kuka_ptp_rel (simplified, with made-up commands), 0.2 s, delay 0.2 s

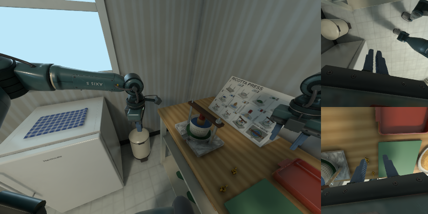R joints 123 65 -119 104 -81 93 83, 428 -370 1082, -3 -11 -99, -74 -67 10, 42. L joints 113 40 -114 107 -76 77 -19, 441 163 1044, 1 0 -100, -99 -16 -1, 8. Torso joints 447. Base. Head 10 34. Camera 117 15 1393, 81 14 -57, 17 -99 0

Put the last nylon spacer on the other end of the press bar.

R: PTP_REL {A1 0.29, A2 6.72, A3 -0.32, A4 0.55, A5 -5.16, A6 2.39, A7 -0.82}
L: GRIP(8.9)
